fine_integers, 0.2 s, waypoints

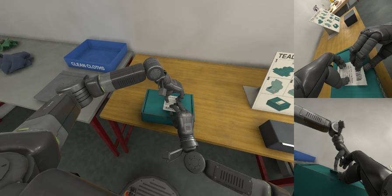R 436 27 106, 75 52 -41, 47 2 88, 18, tips 16 30 125, 24 63 125, 6 63 125, -10 40 66, -21 39 59. L 506 38 94, 2 1 -100, -43 90 0, 34, tips 15 -22 125, 24 -71 125, 6 -71 125, -10 -40 66, -21 -39 60. Base. Head 19 46. Camera 96 27 574, 61 22 -76, 32 -95 -2
43589,2718,10643,13541,19365,14343,1811,1615,2985,12482,2376,6288,12501,606,6303,12491,-960,4034,6579,-2132,3917,5928,50611,3783,9425,-6956,30406,145,3375,1507,-2233,12456,2375,-7068,12544,625,-7147,12525,-979,-4040,6625,-2140,-3931,5958,0,0,0,3289,8089

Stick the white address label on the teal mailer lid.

42119,1604,10868,13538,19361,14355,1802,1564,3002,12469,2378,6281,12502,605,6383,12448,-968,4026,6558,-2111,3919,5940,50554,3892,8859,-6968,30458,356,3746,1490,-2244,12457,2462,-7638,12640,709,-7339,12623,-981,-4043,6635,-2118,-3939,5956,13,-11,0,3284,8088
